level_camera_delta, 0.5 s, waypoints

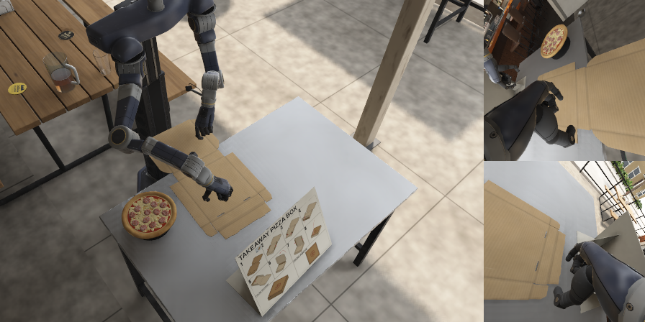R -46 1380 892, -9 98 -17, 95 14 29, 40, tips 15 9 116, 15 84 117, 6 43 75, -10 40 66, -22 39 60. L -111 1380 1245, 18 98 7, 39 -13 91, 39, tips 15 -9 116, 15 -84 117, 6 -44 74, -10 -40 66, -21 -39 60. Base. Camera 2389, 3 79 62, 100 -4 0

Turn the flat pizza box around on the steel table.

R500500500500500500499t500501500i500501500m500500500r500500500l500500500 L500500500500500500501t500500500i500500500m500500500r500500500l500500500 B517527482
